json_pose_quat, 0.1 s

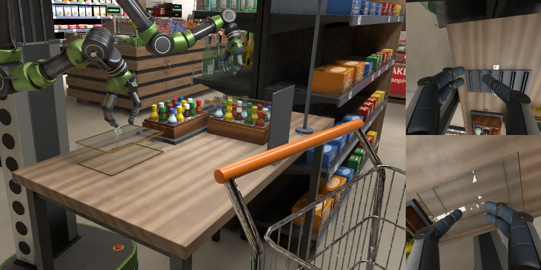R 391 -138 962, -1 -3 -100, -44 -90 3, 40, tips 0 -29 145, 12 28 146, -12 28 146. L 483 618 1017, -15 5 -99, 93 -34 -16, 32, tips 0 26 145, 12 -24 147, -12 -24 147. Base. Camera 1004 -1033 1283, -35 88 -32, 93 37 3
{"right": {"position": [0.391, -0.138, 0.962], "rotation": [0.016, 0.974, -0.224, -0.001], "gripper": 0.040, "thumb": [0.000, -0.029, 0.145], "index": [0.012, 0.028, 0.146], "middle": [-0.012, 0.028, 0.146]}, "left": {"position": [0.483, 0.618, 1.017], "rotation": [0.064, -0.817, -0.570, 0.047], "gripper": 0.032, "thumb": [0.000, 0.026, 0.145], "index": [0.012, -0.024, 0.147], "middle": [-0.012, -0.024, 0.147]}, "base": [0.000, 0.000, 0.000]}

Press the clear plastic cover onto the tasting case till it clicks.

{"right": {"position": [0.389, -0.138, 0.939], "rotation": [0.017, 0.975, -0.224, -0.001], "gripper": 0.032, "thumb": [0.000, -0.024, 0.145], "index": [0.012, 0.024, 0.146], "middle": [-0.012, 0.023, 0.147]}, "left": {"position": [0.483, 0.617, 1.017], "gripper": 0.033, "index": [0.012, -0.025, 0.147]}}
